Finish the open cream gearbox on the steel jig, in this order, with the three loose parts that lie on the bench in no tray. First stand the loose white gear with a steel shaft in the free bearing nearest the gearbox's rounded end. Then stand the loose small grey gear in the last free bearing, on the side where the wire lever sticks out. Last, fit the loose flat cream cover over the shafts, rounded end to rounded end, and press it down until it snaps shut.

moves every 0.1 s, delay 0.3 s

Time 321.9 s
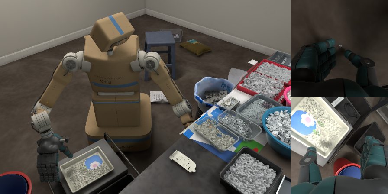C539 R392759425522591466476471407156t500404681i543593684m514593684r486593684l457593684e344739511 L585849450498600496458503591026t500528680i543477684m514477684r486477684l457477684e562744522

L500497501502454501500i500501500m500501500r500501500l500501500
L499498501502454501500
L499498500502455501500t500499500
L500497501502454502500t500498500
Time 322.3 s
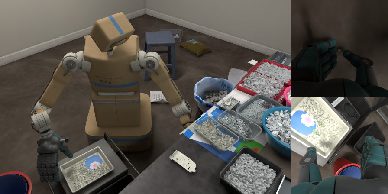C539 R392759425522591466476471407156t500404681i543593684m514593684r486593684l457593684e344739511 L582850450495600496428499569018t500524680i543480684m514480684r486480684l457480684e561744522

L500497500501455502500
L500497501502454501500
L499499500502458501500
L499504500501474501500
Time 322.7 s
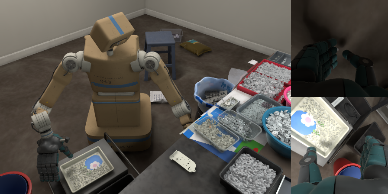C539 R392759425522591466476471407156t500404681i543593684m514593684r486593684l457593684e344739511 L582850450495600497400495497017t500524680i543481684m514481684r486481684l457481684e561744521

L499509501
L499506501
L500500501
hold
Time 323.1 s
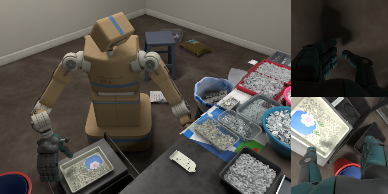C539 R392759425522591466476471407156t500404681i543593684m514593684r486593684l457593684e344739511 L582851449495600497418494443016t500522680i543481684m514481684r486481684l457481684e560744520

hold
hold
hold
hold
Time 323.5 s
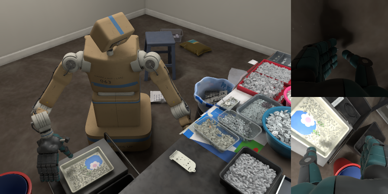C539 R392759425522591466476471407156t500404681i543593684m514593684r486593684l457593684e344739511 L582853450495600497418494443016t500522680i543481684m514481684r486481684l457481684e559744519

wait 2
L501502500t500498500i500503500m500503500r500503500l500503500
L502505500t500499500i500501500m500501500r500501500l500501500
L501506501t500499500
L500505501t500497500i500502500m500502500r500502500l500502500
Lt500499500i500501500m500501500r500501500l500501500
L499498501t500499500i500502500m500502500r500502500l500502500
